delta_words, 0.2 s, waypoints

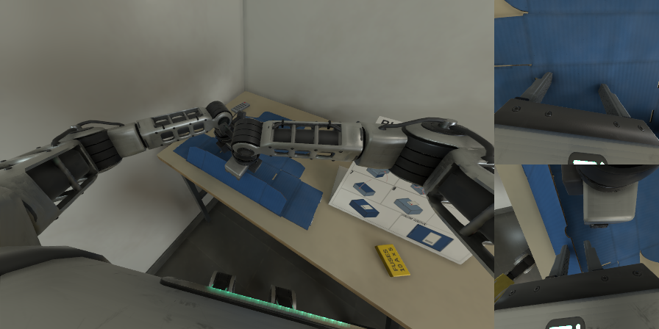R -14 420 319, -7 94 34, 59 -23 78, 28. L -40 475 426, 19 97 17, 67 0 -75, 89. Base. Head 12 52. Camera 1292, 0 78 62, 100 0 0

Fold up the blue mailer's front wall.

R left 11 up 5 near 9 tipnear 5 tipright 6 close 1 L left 3 down 17 near 5 tipnear 1 tipleft 1 open 1 B500500500 E500499
